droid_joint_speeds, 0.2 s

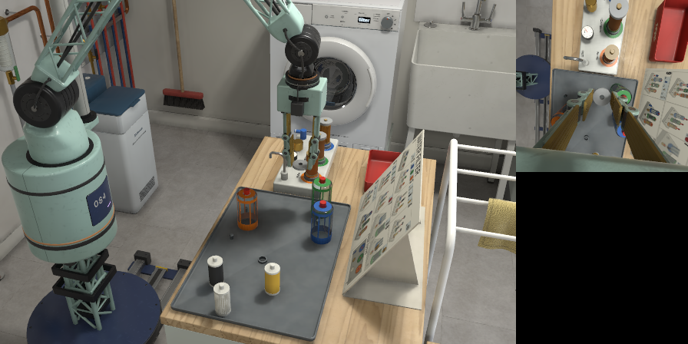R joints -8 33 108 1 39 -82, 750 111 179, 0 2 -100, 100 -1 0, 45. Torso joints 148. Base. Camera 1035 -1215 1035, -25 79 -55, 96 29 -2

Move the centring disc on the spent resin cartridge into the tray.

[0.27, 0.09, 0.17, 0.00, -0.26, -0.27, 0.80, 0.000, 0.000, 0.000, 0.00]
